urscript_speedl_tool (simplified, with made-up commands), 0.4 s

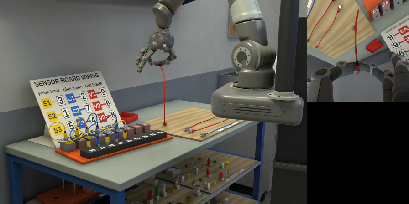R 27 197 1847, -7 89 46, -98 1 -17, 6, tips 0 -17 157, 30 95 176, 0 12 160, -30 95 176. Base. Camera 506, 0 20 98, 100 -1 0

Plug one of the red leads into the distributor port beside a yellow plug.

speedl(in_tool([0.103, 0.042, 0.047, -0.42, 0.31, -1.00]), a=5)
rq_move(255)
set_thumb([0.000, 0.000, 0.000])
set_index([0.000, 0.000, 0.000])
set_middle([0.000, 0.000, 0.000])
set_ring([0.000, 0.000, 0.000])
set_base([0.000, 0.000, 0.000])
